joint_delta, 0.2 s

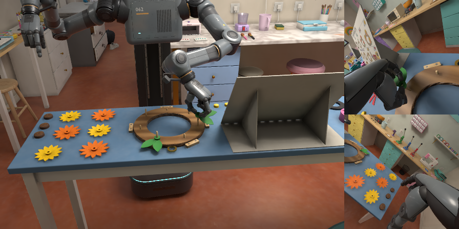R joints -32 59 60 134 82 -89 11, 360 -488 281, 0 0 -100, 100 0 0, 71, tips 17 -13 122, 29 105 124, 6 44 75, -13 40 67. L joints 55 33 -65 91 29 -102 113, 626 106 64, 1 -1 -100, -64 -77 0, 6, tips 17 -30 107, 25 -60 108, 6 -45 63, -14 -42 57. Torso joints 612. Base. Camera 1541 -133 603, -86 13 -49, 16 99 -2

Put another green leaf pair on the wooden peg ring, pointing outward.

R500500500500500500500499t500500500i500500500m500500500r500500500 L490489501496476486552494t502493497i499507496m500500500r500500500 B500500500
